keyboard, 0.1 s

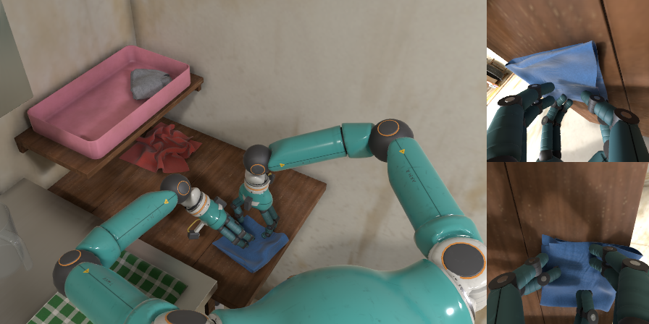R 42 1008 836, -2 100 0, 86 2 -51, 62, tips 0 -39 145, 12 40 146, -12 41 146. L 15 1001 797, 69 73 2, -34 30 89, 39, tips 0 28 145, 12 -28 147, -12 -28 147. Base. Camera 1848, 1 68 73, 100 -2 0

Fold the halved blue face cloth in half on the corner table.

R> d1 z4 L> z3
